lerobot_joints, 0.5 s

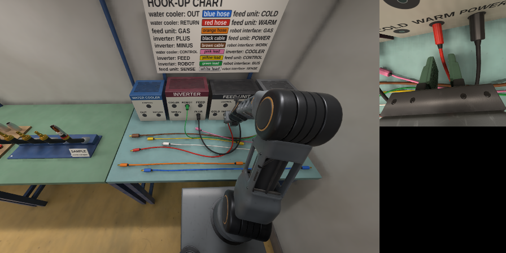R joints 13 16 121 23 15 -33, 524 -84 79, 50 -1 -86, -1 -100 0, 22. Torso joints 404. Base. Camera 17 164 628, 65 -2 -76, -3 -100 0
{"j1.pos": 12.6, "j2.pos": 15.7, "j3.pos": 120.7, "j4.pos": 23.0, "j5.pos": 15.0, "j6.pos": -32.6, "grip.pos": 24, "t1.pos": 404.5, "forward.pos": 0.0, "left.pos": 0.0, "turn_left.pos": 0.0}

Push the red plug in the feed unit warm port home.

{"j1.pos": 12.2, "j2.pos": 20.7, "j3.pos": 118.7, "j4.pos": 28.2, "j5.pos": 12.2, "j6.pos": -37.7, "grip.pos": 23, "t1.pos": 404.5, "forward.pos": 0.0, "left.pos": 0.0, "turn_left.pos": 0.0}
